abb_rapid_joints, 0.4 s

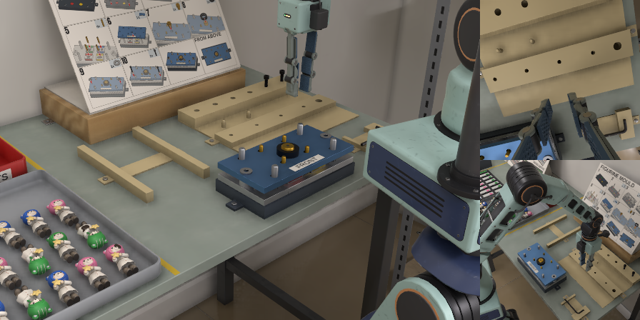R joints 11 34 16 107 -13 41 -2, 504 19 915, -1 1 -100, 26 -97 -1, 30. Torso joints 386. Base. Camera -579 741 1436, 77 -42 -48, -47 -88 2
MoveAbsJ [10.5,34.3,16.0,107.1,-13.3,40.7,-2.1], vmax, fine, tool0;
g_MoveTo 29.8;
Set_torso [386.4];
Set_base [0.0,0.0,0.0];

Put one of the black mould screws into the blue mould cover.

MoveAbsJ [9.9,46.7,14.9,84.0,-13.7,50.9,-6.0], vmax, fine, tool0;
Set_base [0.0,-0.1,0.0];
